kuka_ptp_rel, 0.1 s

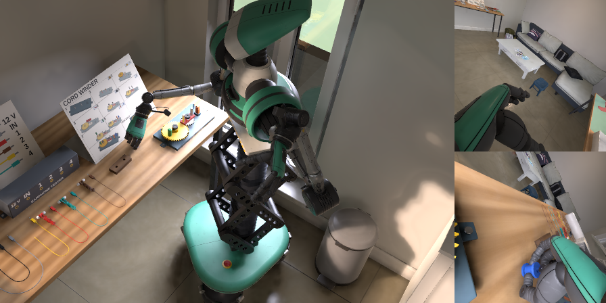R joints -5 20 4 93 61 -62 -90, 426 -244 4, 33 -1 -94, 33 94 10, 6, tips 18 30 106, 19 59 108, 6 44 65, -10 41 59, -21 40 53. L joints -27 54 102 144 66 -115 107, 222 502 569, 85 -1 -53, 8 -98 15, 96, tips 15 12 123, 21 -106 124, 4 -106 125, -13 -107 122, -28 -104 102. Torso joints 341. Base. Camera 621 1323 1613, -26 -65 -72, -95 30 8

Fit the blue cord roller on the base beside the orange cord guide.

R: PTP_REL {A1 -0.02, A2 0.02, A3 0.02, A4 0.11, A5 -0.02, A6 -0.06, A7 0.09}
R: GRIP(3.0)
R: SET_ring({ring_x -0.9, ring_y 0.6, ring_z -0.9})
R: SET_little({little_x -0.5, little_y 1.3, little_z -1.0})
